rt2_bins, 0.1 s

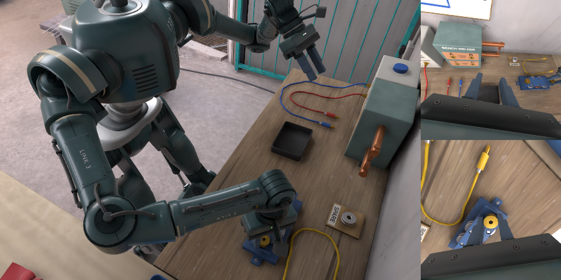R 515 -162 65, 0 0 -100, -65 -76 0, 28. L 461 250 280, 69 -14 -71, -20 -98 0, 38. Base. Camera 596 -517 768, -37 59 -72, 86 52 -2

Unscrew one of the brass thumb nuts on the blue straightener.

0 128 128 128 127 128 173 255 128 128 128 128 128 128 167 128 128 128
